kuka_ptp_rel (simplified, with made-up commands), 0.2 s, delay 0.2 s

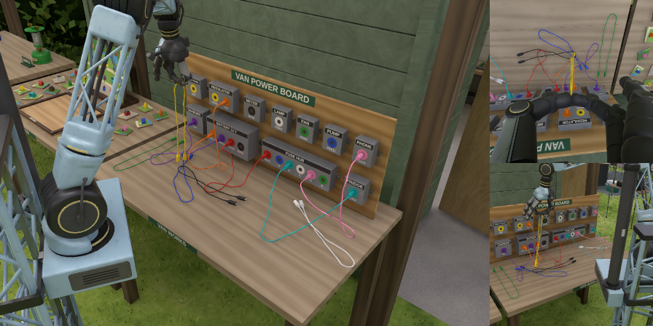R joints -11 22 56 100 -23 60 -39, 434 529 408, 9 13 -99, -39 92 8, 0, tips 0 -10 158, 30 95 176, 0 8 161, -30 94 177. Torso joints 535. Base. Camera 178 -888 985, 29 79 -54, 94 -34 1

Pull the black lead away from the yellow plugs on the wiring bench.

GRIP(0.3)
